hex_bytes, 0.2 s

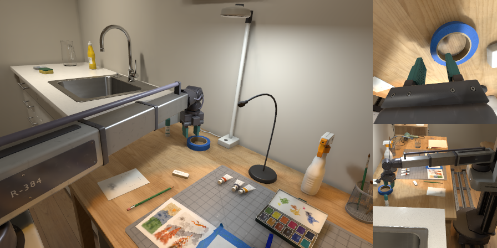R 43 429 877, 0 100 0, 91 0 42, 44. Camera 502, 2 40 92, 100 -5 0

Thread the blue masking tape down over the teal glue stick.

8008018FF800800800886
